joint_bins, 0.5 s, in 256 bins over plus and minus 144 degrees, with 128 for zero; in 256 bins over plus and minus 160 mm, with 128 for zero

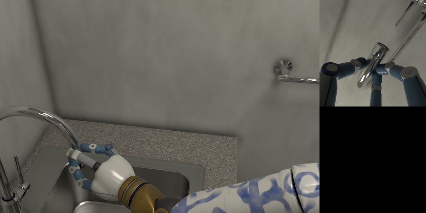R joints -78 43 -29 80 75 -40 -134, 576 532 1158, 97 25 -1, -25 97 1, 15, tips 0 -21 146, 6 11 142, -6 12 142. Torso joints 498. Camera 9 716 1696, 66 -46 -59, -57 -82 -1

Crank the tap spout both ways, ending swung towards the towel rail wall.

130 125 126 134 112 133 142 0 128 128 128 128 128 128 128 128 128 128
